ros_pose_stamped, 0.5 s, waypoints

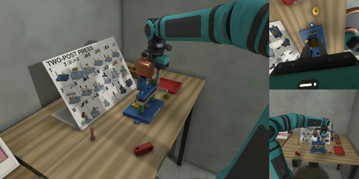R 341 -369 136, 0 0 -100, -94 33 0, 28. Camera 245 383 530, 20 -84 -51, -97 -24 1
pose: {position: {x: 0.3406, y: -0.3693, z: 0.1362}, orientation: {x: 0.577, y: -0.816, z: 0.002, w: 0.000}}
gripper: {position: 0.0279}

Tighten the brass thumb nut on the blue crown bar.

pose: {position: {x: 0.3406, y: -0.3702, z: 0.1360}, orientation: {x: 0.257, y: -0.967, z: -0.001, w: 0.000}}
gripper: {position: 0.0173}
